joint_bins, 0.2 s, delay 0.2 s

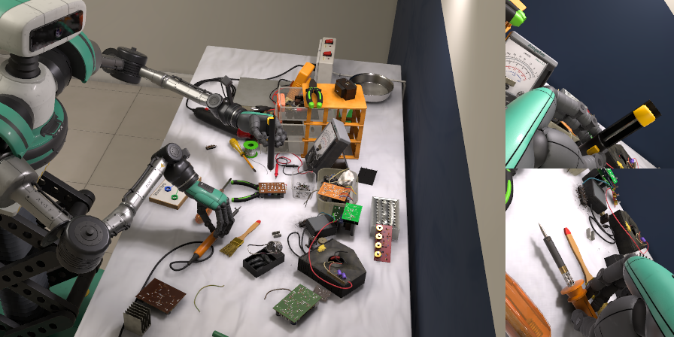R joints 74 26 -79 107 17 -96 66, 545 -44 22, 11 -28 -95, 99 3 11, 13, tips 23 39 122, 21 70 127, 3 64 127, -12 53 121, -27 57 109. L joints 44 57 -41 100 116 -3 29, 652 172 157, 36 -93 -9, -93 -36 -4, 14, tips 15 -30 125, 23 -59 125, 6 -60 125, -10 -43 56, -22 -42 50. Torso joints 153. Base. Camera 787 -1329 1181, -10 80 -59, 99 15 4

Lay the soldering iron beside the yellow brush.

128 128 128 128 128 128 128 63 126 123 129 128 131 127 128 132 127 128 133 128 128 133 128 128 128 128 128 128 128 128 1 128 128 128 128 128 128 128 128 128 128 128 128 128 128 128 128 128 128 128
